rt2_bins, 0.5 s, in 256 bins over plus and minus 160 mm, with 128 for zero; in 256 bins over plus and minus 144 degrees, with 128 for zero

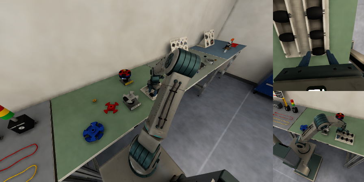R 377 -374 48, 0 0 -100, -100 1 0, 54. Base. Camera -10 100 634, 58 -44 -69, -60 -80 0

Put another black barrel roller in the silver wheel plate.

0 128 128 124 128 128 128 185 128 128 128
